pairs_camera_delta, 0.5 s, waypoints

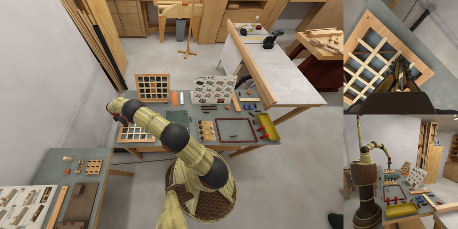R -438 89 1084, 0 51 86, -72 -60 35, 7. Base. Camera 1890, 1 -50 -87

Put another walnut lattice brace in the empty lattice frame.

position x=-1 y=+2 z=+4 rotation rx=+0.1 ry=-0.1 rz=+0.0 grip=-7 | base forward=+0 left=+0 turn_left=+0.0
